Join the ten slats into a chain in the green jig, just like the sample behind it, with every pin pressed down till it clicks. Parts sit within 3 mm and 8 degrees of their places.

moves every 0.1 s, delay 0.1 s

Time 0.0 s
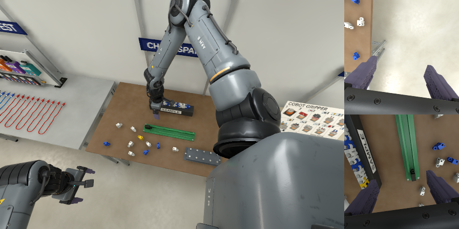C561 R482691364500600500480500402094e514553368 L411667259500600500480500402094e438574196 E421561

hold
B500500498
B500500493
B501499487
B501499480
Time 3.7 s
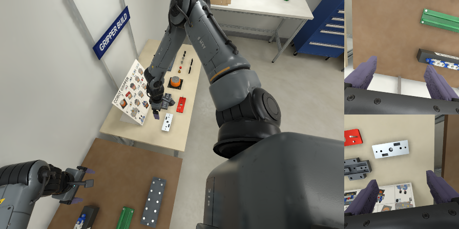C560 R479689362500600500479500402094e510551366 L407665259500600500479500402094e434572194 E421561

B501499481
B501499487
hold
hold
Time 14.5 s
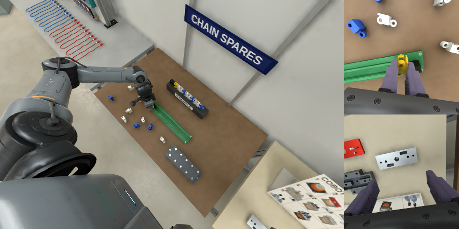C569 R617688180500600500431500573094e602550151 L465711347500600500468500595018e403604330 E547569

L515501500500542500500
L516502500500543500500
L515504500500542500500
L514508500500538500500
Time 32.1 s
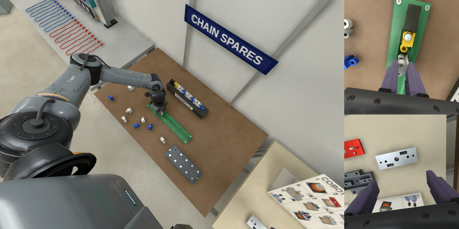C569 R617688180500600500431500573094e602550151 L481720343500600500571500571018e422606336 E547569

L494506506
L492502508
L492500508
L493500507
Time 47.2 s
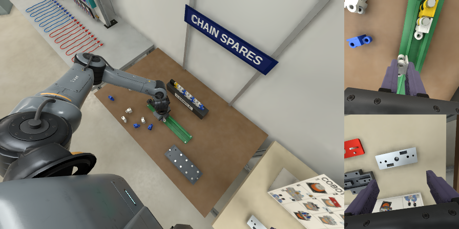C569 R617688180500600500431500573094e602550151 L486717331500600499571501570018e425606337 E547569

L500501517
hold
L501500502
L500500500
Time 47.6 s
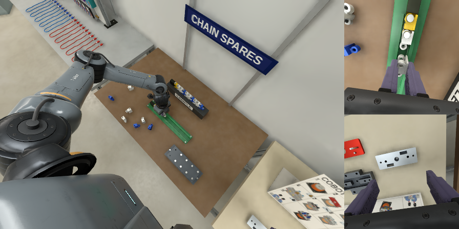C569 R617688180500600500431500573094e602550151 L486717338500600500571501570018e426604338 E547569

hold
hold
hold
L500506500
L499511500
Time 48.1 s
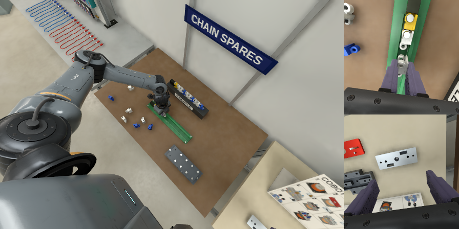C569 R617688180500600500431500573094e602550151 L486717338500600500571500570018e426604338 E547569

L498513501
L497510503
L494506506
L492502508
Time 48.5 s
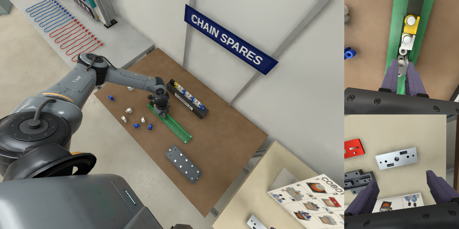C569 R617688180500600500431500573094e602550151 L485722339500600500571501570018e427606337 E547569

L491501509
L492501507
L495500504
L497500502500500500512
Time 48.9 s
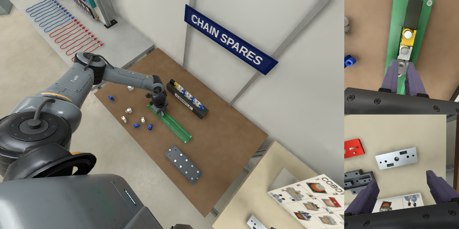C569 R617688180500600500431500573094e602550151 L482722342500600500571500570018e425605337 E547569

hold
hold
hold
hold
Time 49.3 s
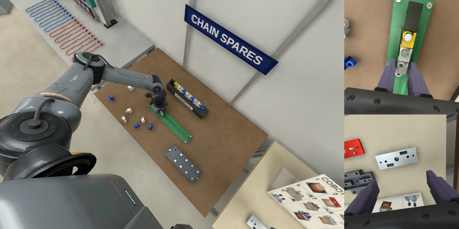C569 R617688180500600500431500573094e602550151 L482722343500600499571500570030e425605337 E547569

hold
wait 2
L500494500
L500487500
L502485496
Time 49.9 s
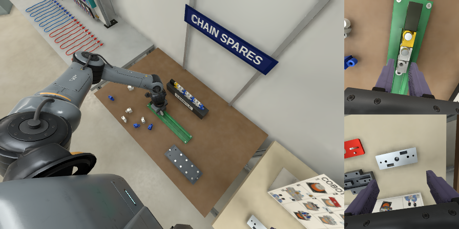C569 R617688180500600500431500573094e602550151 L482721343500600500571500570030e424605337 E547569

L506487488
L512492475
L517497463
L522500452
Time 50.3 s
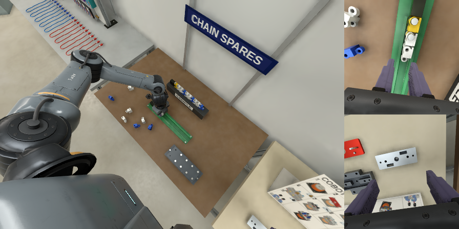C569 R617688180500600500431500573094e602550151 L485716335500600500571500570030e424603338 E547569

L524501446e524514496
L525500445
L525500446
L525500445
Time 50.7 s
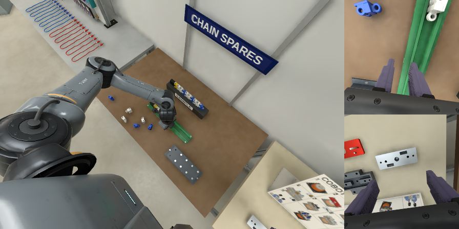C569 R617688180500600500431500573094e602550151 L496716312500600500571500570030e433609336 E547569

L525500445
L526500445
L525501446
L523501450e537516478
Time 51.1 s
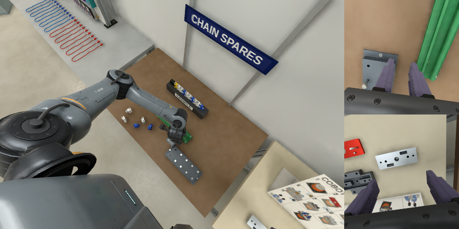C569 R617688180500600500431500573094e602550151 L506716291500600500571500570030e448619329 E547569

L519502458e533512479
L513502472
L507502483
L503501493
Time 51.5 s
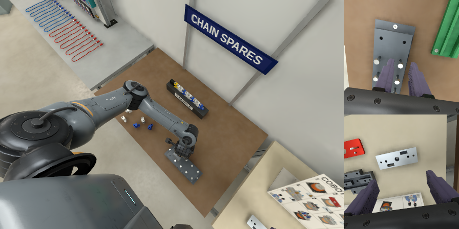C569 R617688180500600500431500573094e602550151 L514717272500600500571500570030e461625320 E547569

hold
hold
L500506501
L500511502
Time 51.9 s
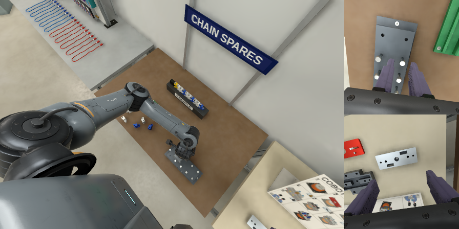C569 R617688180500600500431500573094e602550151 L515717271500600500571500570030e463625319 E547569

L499510501
L500507501
L500504500
hold
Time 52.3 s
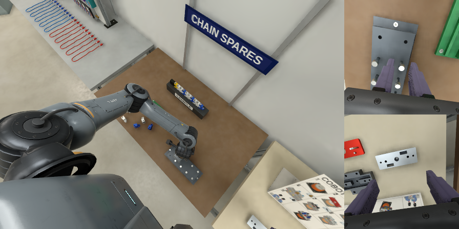C569 R617688180500600500431500573094e602550151 L515721272500600500571500570030e462626318 E547569

L500500500
L500500500500500500470
hold
L500500500
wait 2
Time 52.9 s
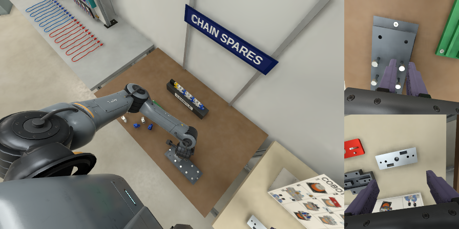C569 R617688180500600500431500573094e602550151 L515721271500600500571500570015e462627318 E547569

hold
hold
hold
L500492500
L500482500
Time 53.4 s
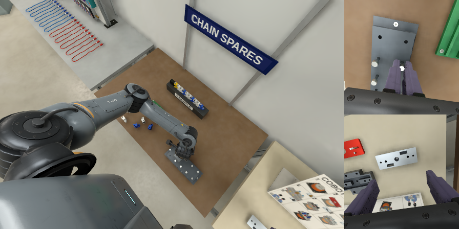C569 R617688180500600500431500573094e602550151 L515721271500600500571500570010e462627318 E547569

L500473502e505488509
L499469505e510479515
L493476515e505473521
L487486527e491475524
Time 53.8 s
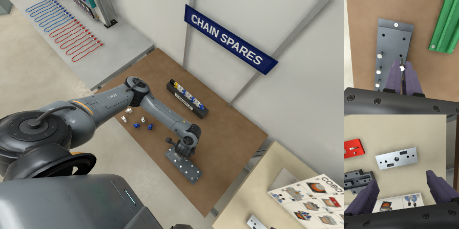C569 R618688180500600500431500573094e602550151 L515709273501600500571500570010e464621322 E547569

L479494541e471479525
L474499552e458480525
L472500558
L472500559
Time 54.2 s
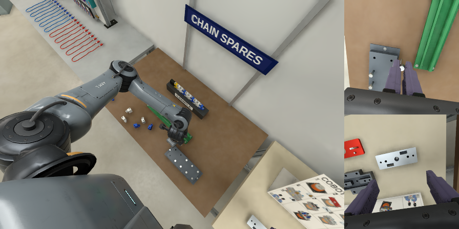C569 R617688180500600500431500573094e602550151 L505707292500600500571500570010e453611333 E547569

L472500560
L472500560
L472500560
L472501559
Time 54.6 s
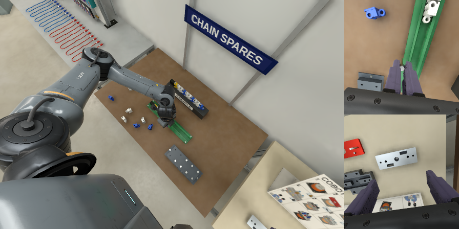C569 R617688180500600500431500573094e602550151 L492707319500600499571501570010e433602339 E547569

L474502555
L478503547
L485503532
L491502518
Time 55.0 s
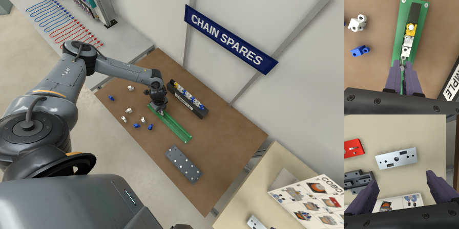C569 R617688180500600500431500573094e602550151 L481708341500600499571501570010e421596340 E547569

L496501508501500500500
hold
hold
hold
L500503499498500500500
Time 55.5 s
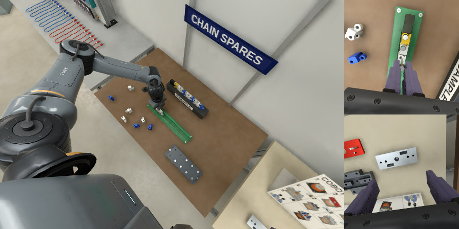C569 R617688180500600500431500573094e602550151 L480708344500600500571500570010e420596340 E547569

L501506498497500500500
L501508498
L500509499
L499510501
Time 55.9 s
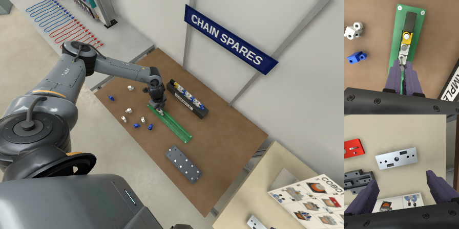C569 R617688180500600500431500573094e602550151 L480711343500600497571502570010e421597340 E547569

L499509501
L500508500
L500507500500500500510
hold
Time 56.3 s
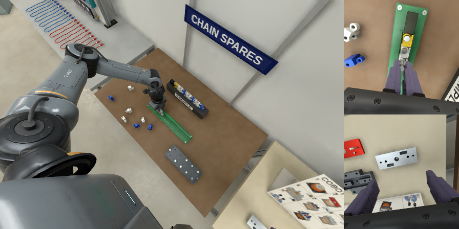C569 R617688180500600500431500573094e602550151 L480714344500600497571502570010e422599340 E547569

hold
hold
hold
hold
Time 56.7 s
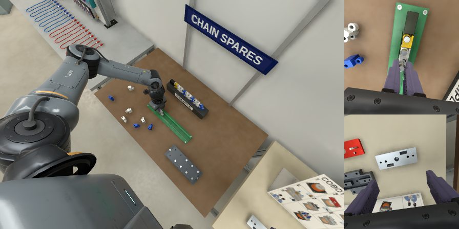C569 R617688180500600500431500573094e602550151 L480715344500600497571502570020e422599339 E547569

hold
hold
L500494500501500500500
L500488500502500500479
L500491500502500500500
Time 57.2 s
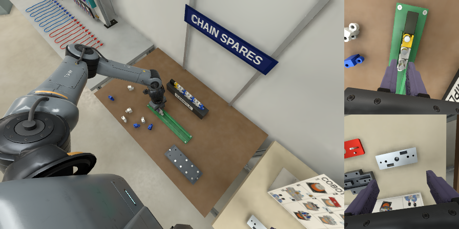C569 R617688180500600500431500573094e602550151 L480714344500600498571501570020e422599340 E547569

hold
L500500500
hold
hold
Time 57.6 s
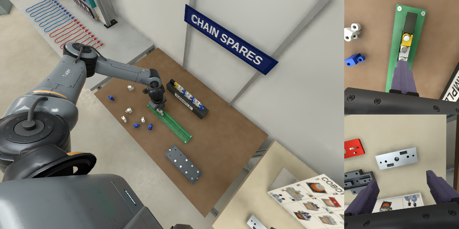C569 R617688180500600500431500573094e602550151 L480712344500600500571500570000e421598340 E547569

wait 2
L500506500
L500512500
L500513499
L499513499
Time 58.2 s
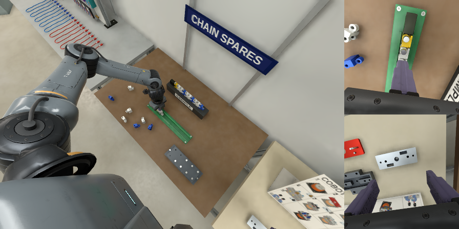C569 R617688180500600500431500573094e602550151 L480714344500600500571500570000e422599339 E547569

L499514498
L500512499
L500509499
hold
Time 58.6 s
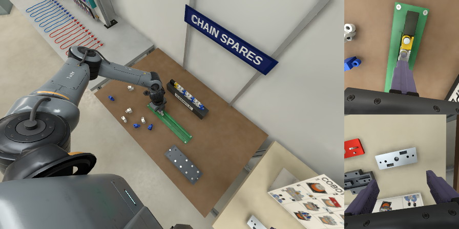C569 R617688180500600500431500573094e602550151 L480718344500600499571500570000e423601339 E547569

hold
L499502499
L499498498500500500538
L499495499
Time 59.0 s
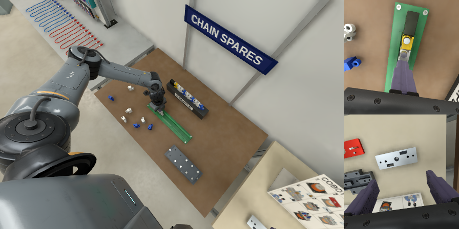C569 R617688180500600500431500573094e602550151 L480718344500600499571501570000e423601339 E547569

L497493498501498500500
L488495493501490500500
L477499485500482500500
L464501477499474500500
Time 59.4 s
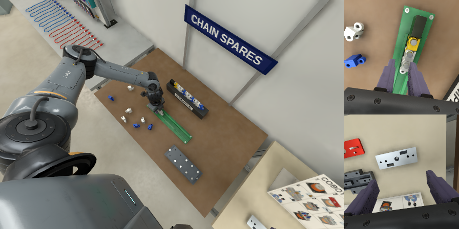C569 R617688180500600500431500573094e602550151 L476715341500600500564500577034e420599339 E547569

L455500472500467500500e462488492
L450501469500462500500e462485491
L450502468500462500500
L453504470500465500500
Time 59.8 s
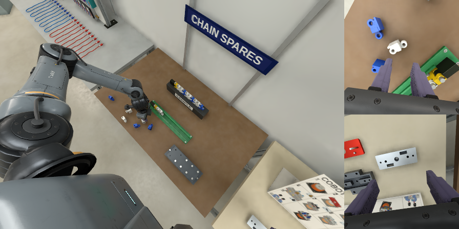C569 R617688180500600500431500573094e602550151 L456716329500600500518500598038e405595335 E547569

L459505474500470500500
L472505482500479500500
L484504490500488500500
L494502496499495499500
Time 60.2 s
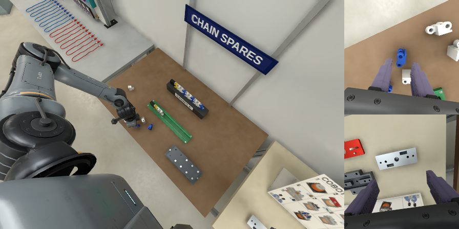C569 R617688180500600500431500573094e602550151 L441718319500600500479500598038e393590331 E547569

hold
L500500501500500500500
hold
L501501500
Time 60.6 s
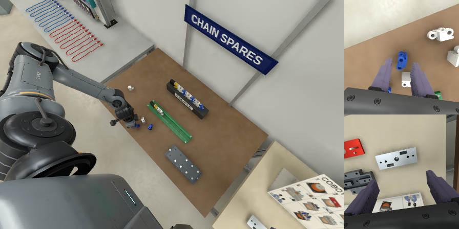C569 R617688180500600500431500573094e602550151 L440718318500600500476500597038e392590330 E547569

L501506500500499501500
L501511501
L502513501500499500500
L501512500
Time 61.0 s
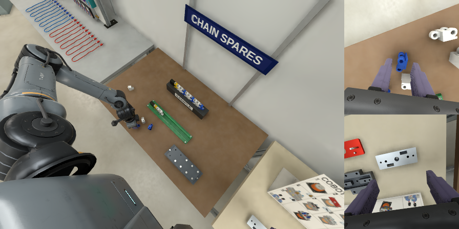C569 R617688180500600500431500573094e602550151 L441721319499600500475500597038e394592331 E547569

L500509500
L500506500
hold
hold
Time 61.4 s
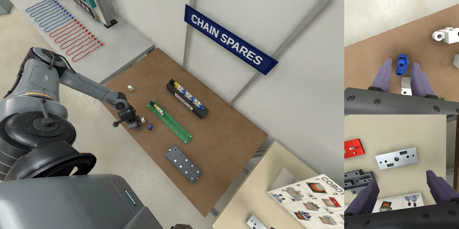C569 R617688180500600500431500573094e602550151 L441725319500600500474500597038e395595331 E547569

L500500500500500500462
hold
hold
hold
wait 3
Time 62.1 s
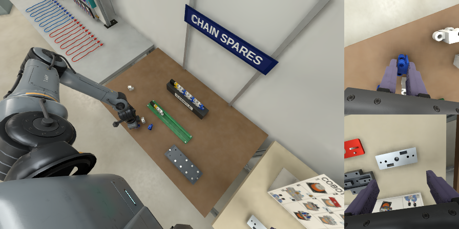C569 R617688180500600500431500573094e602550151 L441725319500600500474500597019e395595331 E547569

hold
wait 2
L500492500
L500483500
L501476501
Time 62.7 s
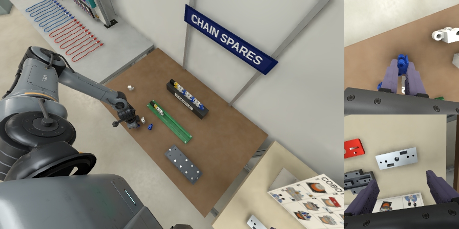C569 R617688180500600500431500573094e602550151 L441722319500600500474500597018e395594331 E547569

L504475502500502500500
L514482504500508500500
L526492507500515500500
L540498511500524500500
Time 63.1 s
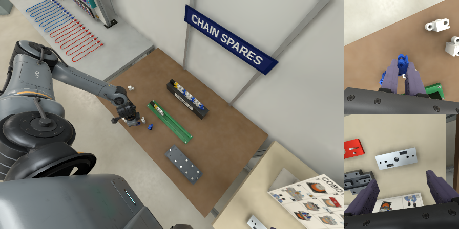C569 R617688180500600500431500573094e602550151 L445714320500600500483500598018e393589331 E547569

L550500514500530500500e536518513
L555500516500533500500
L556500517500534500500
L555500516500533500500
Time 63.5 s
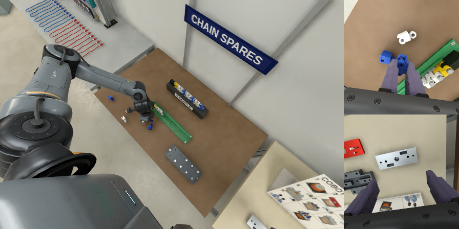C569 R617688180500600500431500573094e602550151 L467713327500600500528500596018e406596336 E547569

L553501515500532500500
L544503512500526500500
L532506509501519500500
L516508505501511500500
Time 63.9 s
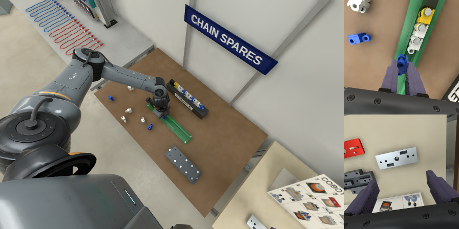C569 R618688180500600500431500573094e602550151 L488714332500600499566501575018e425602339 E547569

L506509502
L500506501500501500500
hold
L500500500
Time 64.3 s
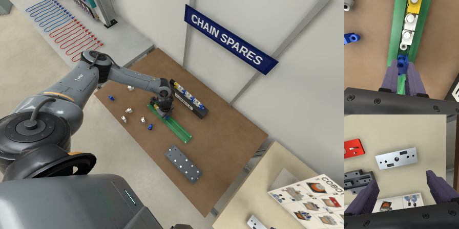C569 R617688180500600500431500573094e602550151 L491717333500600500572500570018e431604338 E547569

hold
hold
L500505500
L499510501
L498512501
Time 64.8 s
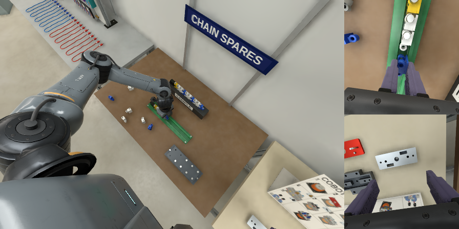C569 R617688180500600500431500573094e602550151 L491719334499600500571501570018e431605338 E547569

L497510503
L495506506
L492502508
L491500509
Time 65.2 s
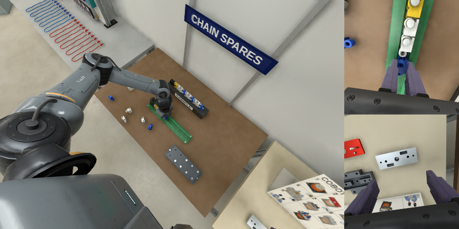C569 R617688180500600500431500573094e602550151 L489722335500600500571500570018e431606337 E547569

L492500507
L496500504
L498500502500500500512
hold
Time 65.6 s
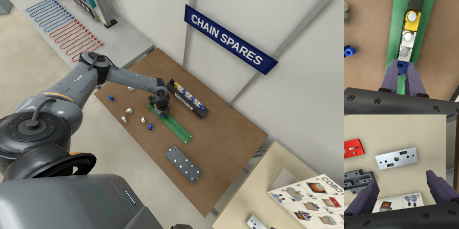C569 R617688180500600500431500573094e602550151 L486722338500600500571500570018e429606338 E547569

hold
hold
hold
hold
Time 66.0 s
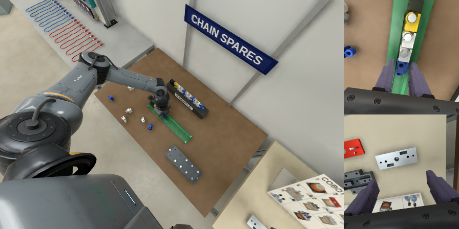C569 R617688180500600500431500573094e602550151 L486722338500600500571500570030e429605338 E547569

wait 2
L500493500e499494503
L500487499e497491504
L501485496e496492503
L503487488
